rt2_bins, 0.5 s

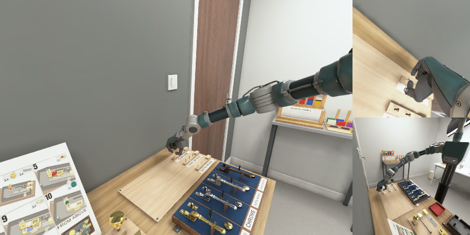R 674 -366 28, 0 -5 -100, 99 -15 0, 7, tips 17 31 106, 18 63 108, 6 44 74, -10 40 66, -22 39 60. Base. Camera 302 313 484, 45 -84 -30, -88 -48 1

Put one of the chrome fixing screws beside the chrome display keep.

0 129 129 122 127 130 128 237 128 128 128 128 128 128 128 128 128 128 128 128 128 128 128 128 128 128
